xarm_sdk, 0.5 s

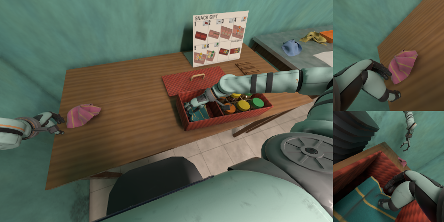R 371 -248 51, 2 15 -99, 14 98 15, 27, tips 12 20 104, 18 59 106, 3 59 105. L 420 317 108, 0 0 -100, -98 -17 0, 40, tips 13 -13 105, 18 -66 106, 4 -65 105. Base. Head -17 52. Camera 133 -22 542, 48 -18 -86, -29 -96 4
right.set_servo_cartesian([371.2, -248.5, 51.3, 171.2, -0.2, 172.0])
right.set_gripper_position(283)
right.move_thumb(12.3, 19.6, 104.3)
right.move_index(17.6, 59.1, 105.6)
right.move_middle(3.3, 58.8, 105.2)
left.set_servo_cartesian([420.4, 317.2, 107.6, -179.9, -0.2, -80.0])
left.set_gripper_position(422)
left.move_thumb(12.7, -13.0, 104.5)
left.move_index(17.7, -65.8, 105.7)
left.move_middle(3.6, -65.4, 105.2)
base.move(0.0, 0.0, 0.0)
head.move(-17.2, 51.7)

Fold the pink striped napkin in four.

right.set_servo_cartesian([371.1, -248.4, 97.5, 171.1, -0.3, 172.1])
right.set_gripper_position(286)
right.move_index(17.6, 59.5, 105.1)
right.move_middle(3.2, 59.1, 105.0)
left.set_servo_cartesian([420.3, 317.2, 107.7, -179.9, -0.2, -80.0])
left.set_gripper_position(424)
left.move_thumb(12.8, -12.7, 104.5)
left.move_index(17.6, -65.9, 105.7)
base.move(0.0, 0.2, 0.0)
